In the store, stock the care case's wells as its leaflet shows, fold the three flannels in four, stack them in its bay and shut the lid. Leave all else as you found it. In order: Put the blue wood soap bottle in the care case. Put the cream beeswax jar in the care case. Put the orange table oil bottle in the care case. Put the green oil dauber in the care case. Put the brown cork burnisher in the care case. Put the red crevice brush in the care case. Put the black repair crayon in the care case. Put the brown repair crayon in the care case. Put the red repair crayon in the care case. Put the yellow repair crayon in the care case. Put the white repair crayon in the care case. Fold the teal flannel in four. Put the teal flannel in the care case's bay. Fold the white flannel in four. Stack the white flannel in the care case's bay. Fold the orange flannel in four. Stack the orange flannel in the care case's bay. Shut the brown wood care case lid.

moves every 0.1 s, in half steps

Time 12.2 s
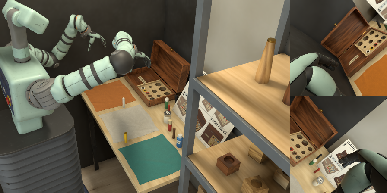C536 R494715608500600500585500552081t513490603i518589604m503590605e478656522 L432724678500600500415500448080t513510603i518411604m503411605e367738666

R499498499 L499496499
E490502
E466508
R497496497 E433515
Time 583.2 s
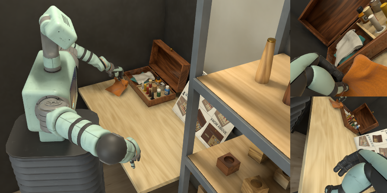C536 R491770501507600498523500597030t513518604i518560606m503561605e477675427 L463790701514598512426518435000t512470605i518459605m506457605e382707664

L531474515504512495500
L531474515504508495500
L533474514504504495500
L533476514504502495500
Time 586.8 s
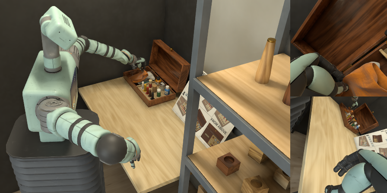C536 R491770501507600498523500597030t513518604i518560606m503561605e477675427 L499782717521596520430529435000t512470605i518459605m506457605e412712668

L521500507
L519500506500496500500
L520500509500496500500
L518504508500496500500
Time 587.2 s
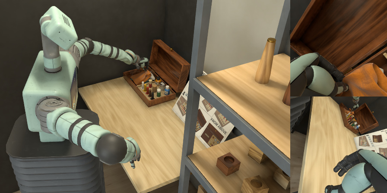C536 R491770501507600498523500597030t513518604i518560606m503561605e477675427 L504783719520596520432529433000t512470605i518459605m506457605e418715667

L517508506
L515510505497498501500
L509512503497500503500
L506510502497502503500
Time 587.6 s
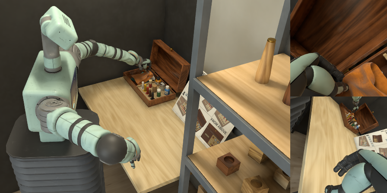C536 R491770501507600498523500597030t513518604i518560606m503561605e477675427 L507787720519597518432526432000t512470605i518459605m506457605e424717665

L504508499497502503500
L502506501
L500500500499500502500
L499496497
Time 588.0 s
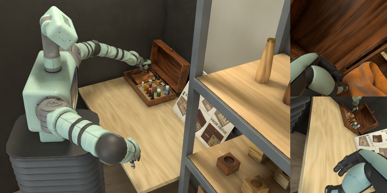C536 R491770501507600498523500597030t513518604i518560606m503561605e477675427 L508788720517597517431524432000t512470605i518459605m506457605e428717664

hold
hold
L496502501499502502500
L494506504497506501500
L494508504497506503500
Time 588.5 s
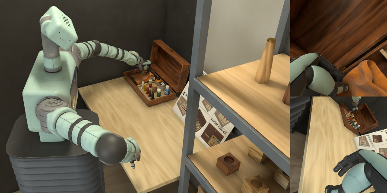C536 R491770501507600498523500597030t513518604i518560606m503561605e477675427 L507790721517597516429523433000t512470605i518459605m506457605e429717664

L496506507497506503500e527486494
Le520488496
L497494501
hold
